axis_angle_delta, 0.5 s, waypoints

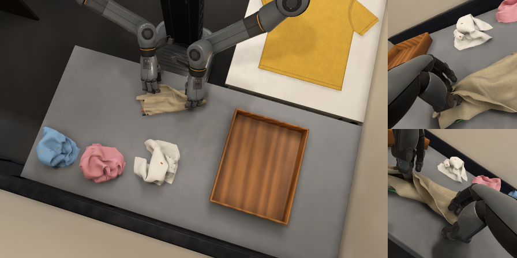R 425 73 22, 17 20 -96, 97 14 20, 38, tips 17 19 123, 26 74 125, 6 74 125, -15 74 121. L 455 217 45, 12 -19 -97, -90 -43 -3, 22, tips 17 -26 123, 26 -72 125, 6 -57 125, -14 -59 121. Base. Camera 787 349 1165, -19 -6 -98, -30 95 0

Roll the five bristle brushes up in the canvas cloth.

right position: 0.6 0.1 0.1; rotation: 0.09 -0.98 -0.20 0.2; gripper: 2.3; thumb: 0.0 0.6 0.0; index: 0.0 -1.0 0.0; middle: 0.0 -1.0 0.0; ring: 0.0 -0.8 0.0
left position: 0.0 0.0 0.0; rotation: -0.71 0.70 0.05 0.3; gripper: 2.2; thumb: 0.0 0.0 0.0; index: 0.0 -0.1 0.0; middle: 0.0 -0.1 0.0; ring: 0.0 -0.2 0.0
base: 0.0 0.0 0.0
